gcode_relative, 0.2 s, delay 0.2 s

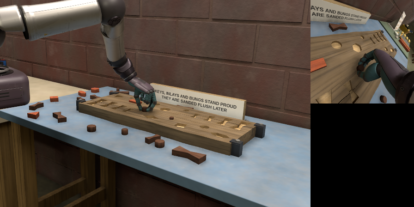R 673 43 57, 3 2 -100, 64 -77 0, 16, tips 14 31 124, 24 62 125, 6 62 125, -10 42 56, -22 42 51. Base. Camera -226 -942 444, 67 69 -27, 72 -69 3

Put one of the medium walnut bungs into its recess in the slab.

G91 G1 X1.1 Y0.6 Z3.4 A0.0 B0.2 C-0.1 S23.5
M100 (thumb) -0.1 -6.0 0.1
M100 (index) 0.1 5.0 -0.8
M100 (middle) 0.0 5.2 -0.8
